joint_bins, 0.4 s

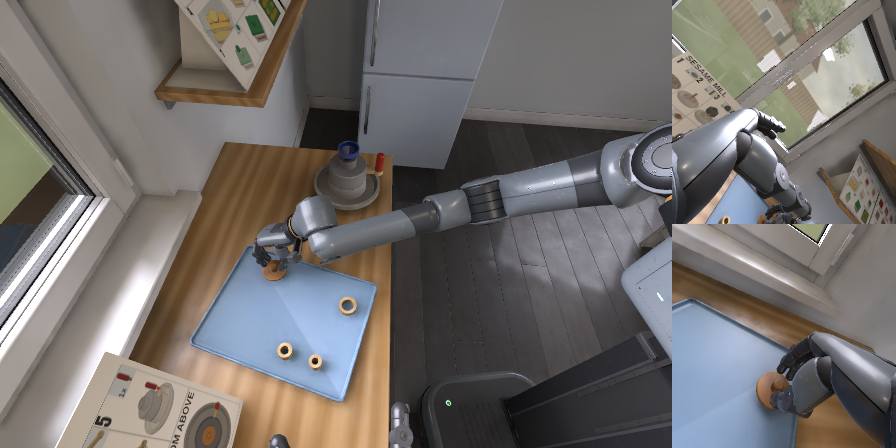R joints 28 31 -20 69 16 -57 52, 699 -363 924, 7 13 -99, 87 -50 -1, 27, tips 17 25 124, 26 69 124, 6 69 125, -13 40 67. L joints 17 38 -15 106 -89 23 -133, 584 46 1273, 14 -99 4, -99 -14 -1, 96, tips 17 13 122, 29 -106 124, 6 -107 125, -18 -107 121. Torso joints 787. Camera 598 85 1653, -7 -60 -79, -100 10 1

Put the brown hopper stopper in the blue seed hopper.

129 126 126 123 126 131 129 70 128 129 128 128 127 127 128 127 128 128 128 128 128 128 128 128 128 128 128 255 128 128 128 128 128 128 128 128 128 128 128 128 128
